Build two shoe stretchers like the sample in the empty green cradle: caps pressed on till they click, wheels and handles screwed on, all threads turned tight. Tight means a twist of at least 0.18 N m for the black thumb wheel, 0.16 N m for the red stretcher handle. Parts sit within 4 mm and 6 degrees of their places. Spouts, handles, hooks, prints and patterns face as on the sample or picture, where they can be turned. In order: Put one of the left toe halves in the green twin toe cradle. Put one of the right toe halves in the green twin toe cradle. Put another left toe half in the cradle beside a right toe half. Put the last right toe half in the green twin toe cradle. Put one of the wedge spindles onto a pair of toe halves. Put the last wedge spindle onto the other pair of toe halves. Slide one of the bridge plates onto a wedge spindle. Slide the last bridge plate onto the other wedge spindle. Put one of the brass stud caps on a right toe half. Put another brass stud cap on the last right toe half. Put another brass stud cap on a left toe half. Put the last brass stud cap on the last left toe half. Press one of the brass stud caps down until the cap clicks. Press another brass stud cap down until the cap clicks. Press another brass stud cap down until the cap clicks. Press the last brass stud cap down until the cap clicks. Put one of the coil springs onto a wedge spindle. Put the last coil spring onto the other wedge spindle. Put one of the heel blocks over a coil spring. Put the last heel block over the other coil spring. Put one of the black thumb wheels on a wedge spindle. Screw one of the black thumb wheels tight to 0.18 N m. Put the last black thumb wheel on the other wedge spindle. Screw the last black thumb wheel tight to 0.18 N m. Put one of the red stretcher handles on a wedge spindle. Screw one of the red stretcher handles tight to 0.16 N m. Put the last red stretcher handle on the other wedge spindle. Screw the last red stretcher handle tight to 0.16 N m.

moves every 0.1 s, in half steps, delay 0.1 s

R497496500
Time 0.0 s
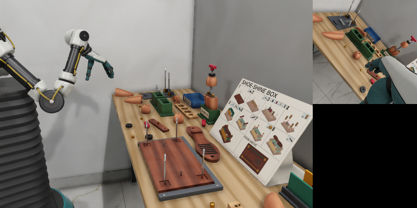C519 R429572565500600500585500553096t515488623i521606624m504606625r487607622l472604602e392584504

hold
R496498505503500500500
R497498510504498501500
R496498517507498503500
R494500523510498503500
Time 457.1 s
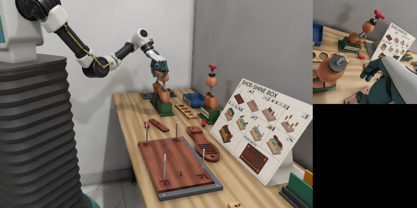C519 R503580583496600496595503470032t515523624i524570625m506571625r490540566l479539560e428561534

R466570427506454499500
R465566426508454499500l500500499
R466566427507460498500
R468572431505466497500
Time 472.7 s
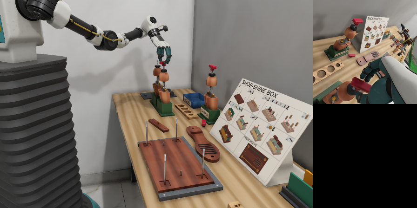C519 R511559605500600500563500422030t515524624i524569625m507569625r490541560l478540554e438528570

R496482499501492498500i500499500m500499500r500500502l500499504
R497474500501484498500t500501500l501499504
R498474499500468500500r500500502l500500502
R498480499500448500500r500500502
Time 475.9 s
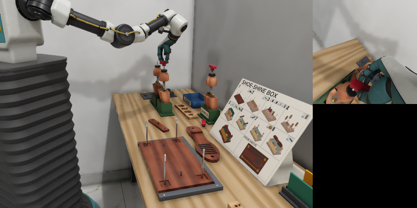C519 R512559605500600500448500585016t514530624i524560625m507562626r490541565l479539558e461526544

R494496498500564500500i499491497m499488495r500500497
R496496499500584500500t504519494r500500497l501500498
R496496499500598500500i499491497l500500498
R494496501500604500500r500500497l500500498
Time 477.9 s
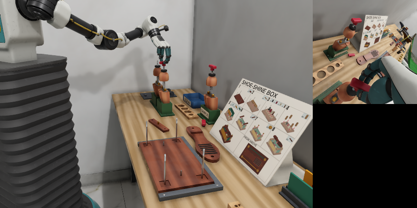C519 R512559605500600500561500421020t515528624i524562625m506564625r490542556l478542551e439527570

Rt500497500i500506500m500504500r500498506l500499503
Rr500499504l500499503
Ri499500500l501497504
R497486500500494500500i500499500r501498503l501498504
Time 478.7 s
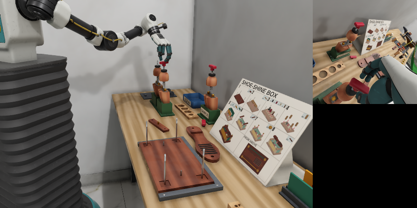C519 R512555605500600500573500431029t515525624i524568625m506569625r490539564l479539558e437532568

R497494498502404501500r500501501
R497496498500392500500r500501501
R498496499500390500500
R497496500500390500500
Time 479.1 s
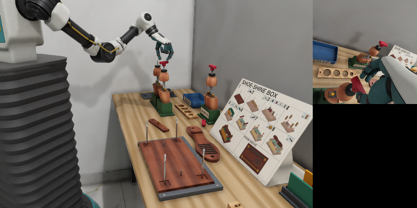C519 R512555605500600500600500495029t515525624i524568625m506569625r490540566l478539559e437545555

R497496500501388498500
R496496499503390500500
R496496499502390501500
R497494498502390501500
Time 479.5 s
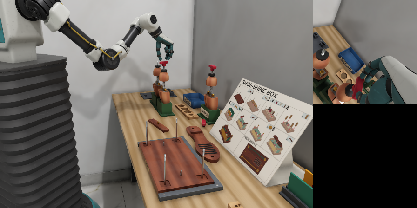C519 R512555605500600499571500570029t515525624i524568625m506569625r490540566l478539559e448546538

R498494499502390501500
R498494499502392501500
R497494500502394501500
R497494500502408501500
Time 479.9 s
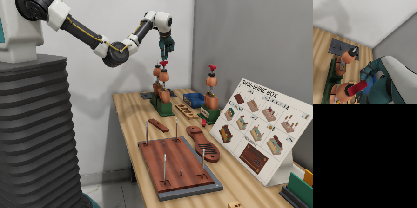C519 R512555605501600499499501600029t515525624i524568625m506569625r490540566l478539559e458535536

R497494500502422501500
R497496500500430500500
R497500498500438500500
R496504499500452500500
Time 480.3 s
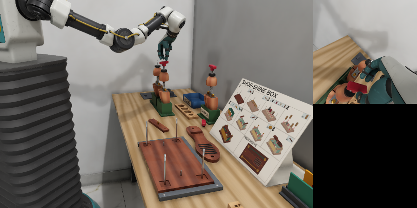C519 R512555605500600500445500583029t515525624i524568625m506569625r490540566l478539559e462519549

R494510498500470500500
R494516498t500501500m500499500
R495516496500496497500t500505500i500496500m500495500
R495508496m500495500
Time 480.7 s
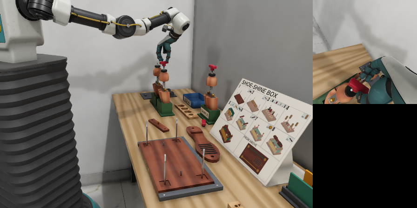C519 R512558605499600500430500572028t515525624i524568625m506568625r490540566l478539559e462512553

R495502496500504500500t500504500i500496500m500495500
R496498499500508500500t500504500i500496500m500495500
R496496499500518500500t500504500i500496500m500495500
R494496498500534500500t500499500i500496500m500499500
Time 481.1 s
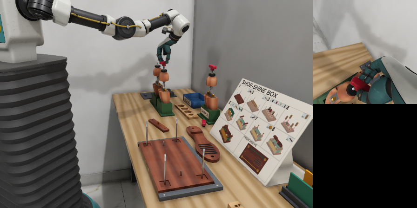C519 R512559605500600500433500574018t515530625i524563625m506562626r490540566l478539559e461517551

R495496496500546500500
R495498496500550500500t502510497i499498499m500494497r500500499l501500499
R497496498500552500500t503518495i499495498m499490496r500500497l501501498
R496498499500570500500t503523493i498492497m499488495l501500497
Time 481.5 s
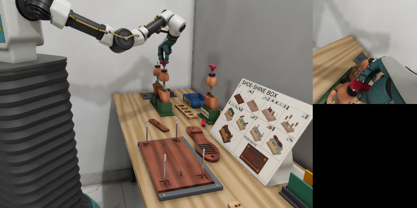C519 R512559605500600500461500592017t514530624i524560625m507563626r490540565l479539559e460531540

R496496499500588500500t503521494m499488495r500500497l501500497
R494496501500600500500t502520494r500500497
R494498501500606500500l500500498
R496498502500610500500r499500497l500500498
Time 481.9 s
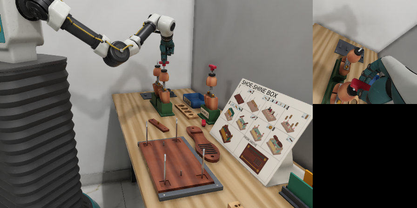C519 R512559605500600500526500597015t515531624i523560625m506562626r491540561l480539556e452544533

R497496500500608500500
R497498500498610499500r500501497l500501498
R497498500497610500500
R496496502497608500500
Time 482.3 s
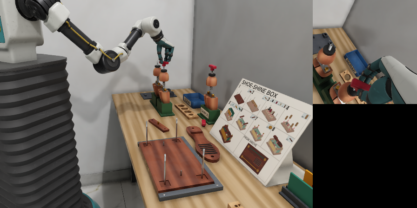C519 R512559605500600501587500549015t514531624i523560625m506562626r490540558l479540553e440549545

R496498502497610500500r499501498l500501499
R497498500497610500500
R496496499497610500500
R494496501497600500500r500502499l500501499
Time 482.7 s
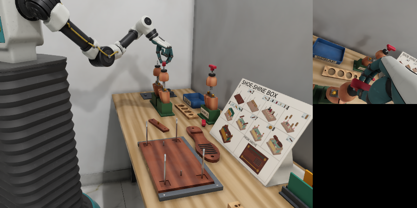C519 R512559605500600501596500470015t514531624i523560625m506562626r490541557l478541552e435541561

R494496501497592500500
R496496499499572502500t501511497i500495499m500493498r500501500
R496496499500536500500t500501500i500499500m500499500r500499500l500499501
R496496499500508500500t500498500i500502500m500502500
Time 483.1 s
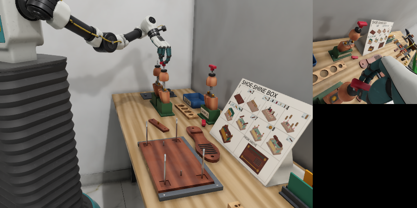C519 R512559605500600500563500423016t514531624i524560625m506563626r490543556l478542551e438527570

Rt500496500i499504500m500504500r500499500
Rt501494500i500507500m500506499r500499502l501500501
Ri500506500r500499504l500500503
Rt501498500m500502499l501499503
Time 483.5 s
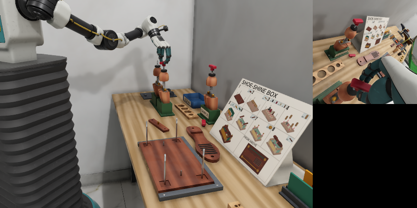C519 R512559605500600500563500422026t515525625i523566625m506568626r490541557l478541552e438527570

Rr500499506l501497504
R497490500500496500500l501498503
R498480499501492498500r500500504l501499503
R498474499501480498500r500500502
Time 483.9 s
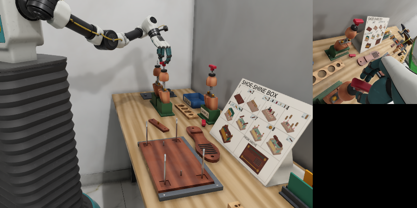C519 R512559605500600500564500423029t515525625i523568625m506569625r490540563l479538557e438527570

R497476498500462500500r500500502
R496482499500438500500l500501501
R497490500500414500500
R497496498500396500500
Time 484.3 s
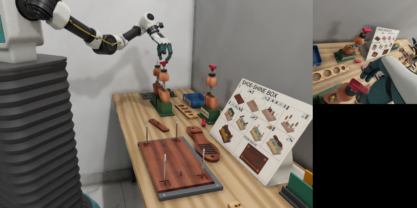C519 R512555605500600500583500444029t515525625i523568625m506569625r490540566l479538559e437534566

R498496496501390498500
R497496498501388498500
R497496500500388500500
R497496500500388500500
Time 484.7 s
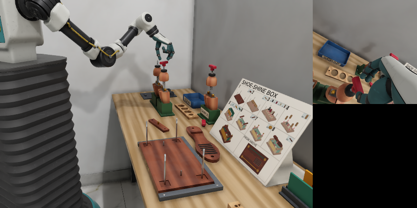C519 R512555605500600500596500529029t515525625i523568625m506569625r490540566l479539559e441547547

R497496500500390500500
R497494500502390501500
R497494500502392501500
R497494500502392501500
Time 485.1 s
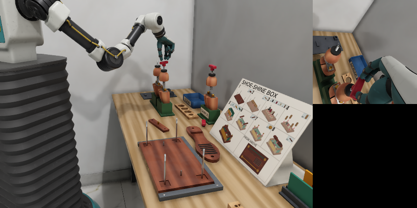C519 R512555605501600499545501589029t515525625i523568625m506569625r490540566l479539559e453542534

R496496499502394501500
R498494499502402501500
R498494499502418501500
R497494500502432501500
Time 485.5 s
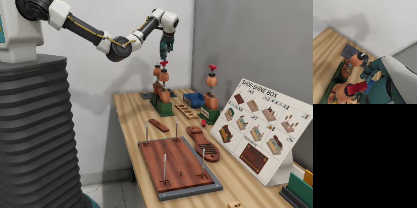C519 R512555605501600500472501596029t515525625i523568625m506569625r490540566l479539559e460529541

R496496499500438500500
R497498498500446500500
R496504499500454500500
R494510498500470500500
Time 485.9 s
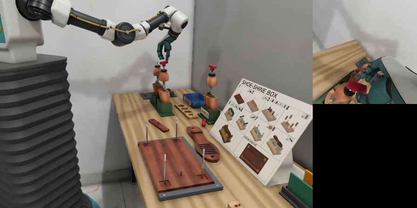C519 R512555605500600500435500576029t515525625i523568625m506569625r490540566l479539559e462512553

R491516498t500502500m500499500
R495516496t500506500i501496500m500495500
R495510496
R494500498501502498500t500505500i500496500m500495500
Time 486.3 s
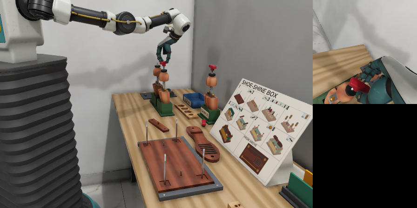C519 R512559605499600500428500569023t515528625i524566625m506566625r490540566l479539559e462507555

R494498498500506497500t500505500i500496500m500495500
R494496498498518499500t500500499i500496500m500498500
R494498498500530500500i500496500m500501500
R495498496500538500500t500500499i500495500
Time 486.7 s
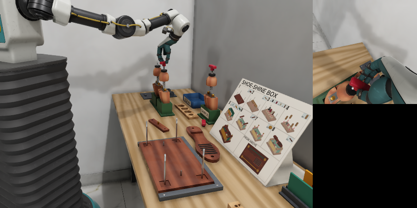C519 R512559606500600500434501575018t515529625i524562625m506563626r490540566l479539559e461518550

R495496496500542500500i500497500
R497496498500542500500t501508498i499498499m500494498r500500499
R497498498500546500500t502516496i498495498m500490496r500500497l500500498
R496498499500566500500t503521494i498493497m499487495l501500497
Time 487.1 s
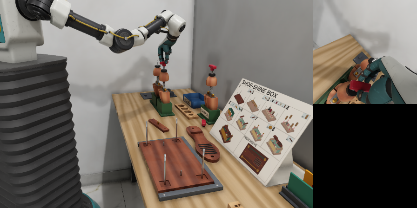C519 R512559605500600500460501592018t514530624i524560625m507565626r490540566l479539559e460530541

R496496499500586500500i499492497r500500497
R496496499502598501500r500500497l501501498
R494496501502606501500r500500497l500500498
R496496502500610500500r500500497l500500498
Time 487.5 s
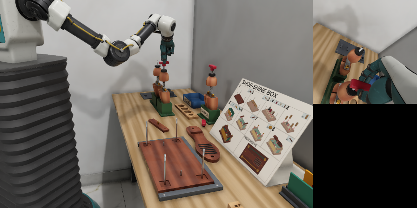C519 R512559605500600500523500597016t514531624i524560625m506564625r490540562l479540556e453544532

R496498502498612499500
R496498502498612499500r500501497l500501498
R496496502500614500500
R496496502500616500500
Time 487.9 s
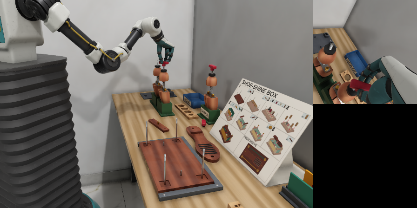C519 R512559605500600500581500559016t514531624i524559625m506564625r490540559l479540554e443549541

R496498502497614500500r500501498l500501498
R496498502497614500500
R496496502497612500500
R497496500497602500500r499502499
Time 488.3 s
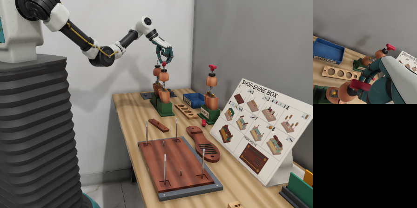C519 R512559605500600501598500479016t514531624i524559625m506564625r490541556l478541551e435544558

R497496500497586500500
R494496501499576502500t503518494m500490496
R494496501499554502500t501509498i499496499m500495498r500499500
Rt500499500i500501500m499500500
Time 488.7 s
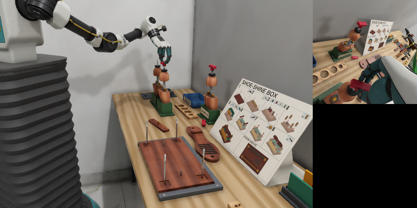C519 R512559605501600500559500420016t514531624i524559625m506564625r490543556l478541551e439525571

Rt500498500i500502500m500502500
Rt500496500i500504500m500504500
Rt501495500i500508500m500505500r500500502l500499502
R496496499500498500500t501496500m500504500r500499506l500499503
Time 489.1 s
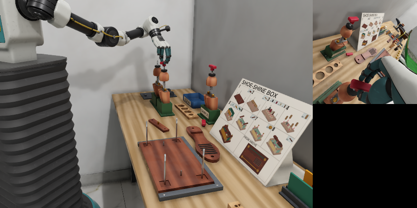C519 R512559605500600500556500417023t514527624i524563625m506567626r490542556l478541551e439524572

Rt501498500m500501500l501497504
Rl501499505
Rr500500502
R497490498500498500500r500500502l500500503
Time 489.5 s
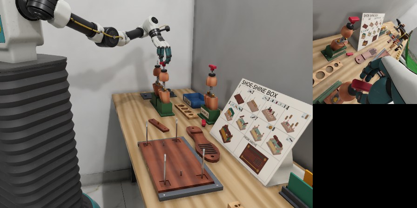C519 R512559605500600500556500417030t515525624i524569625m506569626r490541562l479539556e439524572

R495478496500492500500r500500502
R495474496500476500500r500500502l500500502
R496476499500458500500r500500502
R496484499500436500500
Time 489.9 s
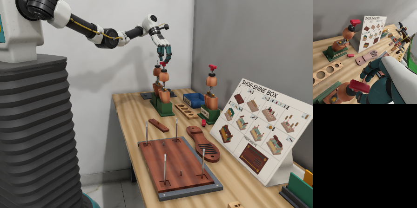C519 R512556605500600500566500425030t515524624i524569625m506569626r490541564l478539559e438529569

R497490498500416500500r500500501
R497496498500404500500
R498496499501400498500
R498496499501400498500
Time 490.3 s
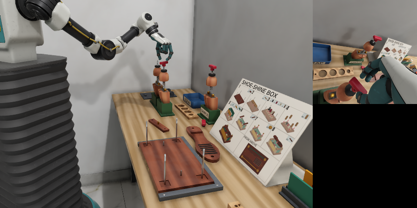C519 R512555605499600500595500469030t515524624i524569625m506569626r490541566l478539560e436540561

R497496500500400500500
R496496499500400500500
R496496499502400501500
R496496499502400501500
